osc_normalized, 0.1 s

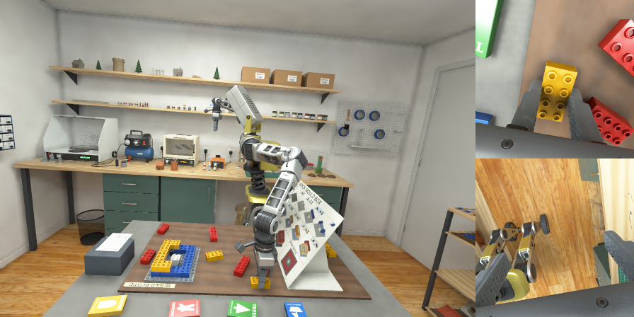R 297 -358 1283, 0 0 -100, 0 -100 0, 110. L 33 679 849, 0 0 -100, 5 -100 0, 30. Base. Camera 157 1318 1379, -3 -98 -18, -100 1 7

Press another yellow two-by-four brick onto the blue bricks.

[0.000, 0.000, 0.000, 0.000, 0.000, 0.000, -1.00, 0.000, 0.000, 0.000, 0.000, 0.000, 0.000, 1.00, 0.000, 0.000, 0.000]
